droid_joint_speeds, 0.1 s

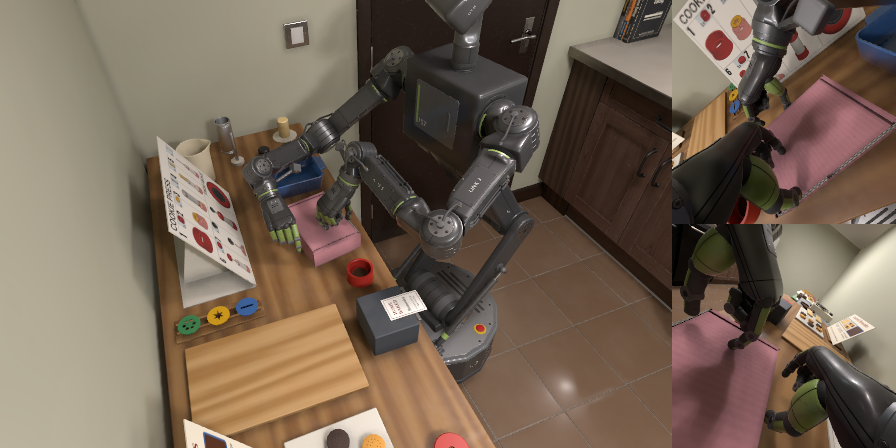R joints 50 16 -37 66 84 -77 -57, 544 -34 43, -5 26 -96, 11 96 26, 35, tips 17 12 125, 16 81 125, 6 43 74, -10 40 66, -21 39 60. L joints 68 18 -78 113 44 -97 77, 417 -11 75, -16 2 -99, -98 13 16, 33, tips 15 -13 124, 15 -78 125, 6 -43 69, -10 -41 62, -21 -40 56. Torso joints 442. Base. Camera 861 814 942, -34 -64 -68, -85 52 -6

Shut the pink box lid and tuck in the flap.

[0.02, -0.01, 0.00, -0.04, 0.00, 0.00, -0.02, 0.64, 0.000, 0.000, 0.000, -0.003, 0.010, -0.005, 0.000, 0.000, 0.000, 0.000, 0.000, 0.000, 0.000, 0.000, 0.000, 0.00, 0.00, 0.00, 0.00, 0.00, 0.00, 0.00, 0.64, 0.000, 0.000, 0.000, 0.004, -0.012, -0.001, 0.000, 0.000, 0.000, 0.000, 0.000, 0.000, 0.000, 0.000, 0.000, 0.000, 0.000, 0.000, 0.00]
